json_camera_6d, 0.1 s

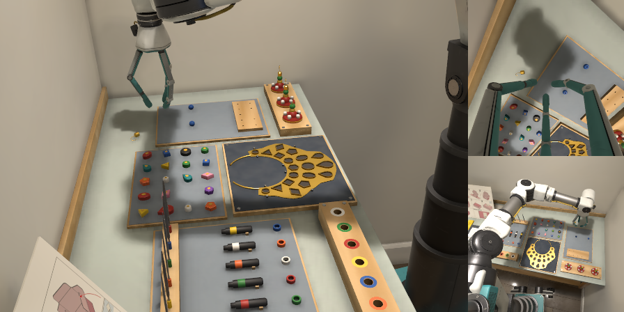R -187 -138 1332, 5 85 52, 99 -12 12, 33, tips 0 -29 199, 17 10 199, -17 10 199. Base. Camera 658, -4 -85 -53
{"arm": {"position": [-0.187, -0.138, 1.332], "rotation": [-0.164, -0.505, 0.847, 0.985, -0.125, 0.116], "gripper": 0.033, "thumb": [0.000, -0.029, 0.199], "index": [0.017, 0.010, 0.199], "middle": [-0.017, 0.010, 0.199]}, "base": [0.000, 0.000, 0.000]}

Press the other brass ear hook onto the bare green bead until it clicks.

{"arm": {"position": [-0.237, -0.117, 1.320], "rotation": [-0.572, -0.403, 0.715, 0.819, -0.335, 0.466], "gripper": 0.032, "thumb": [0.000, -0.029, 0.199], "index": [0.018, 0.010, 0.199], "middle": [-0.017, 0.010, 0.199]}, "base": [0.000, 0.000, 0.000]}
